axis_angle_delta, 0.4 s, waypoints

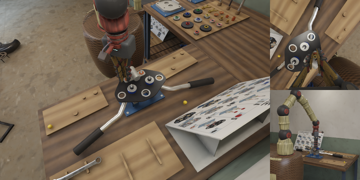R 446 -99 997, 0 0 -100, -76 -64 0, 13. Camera 807 -197 1422, -54 20 -82, 43 90 -7

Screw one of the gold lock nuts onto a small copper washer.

position: 0.0 0.0 -0.4; gripper: 0.0
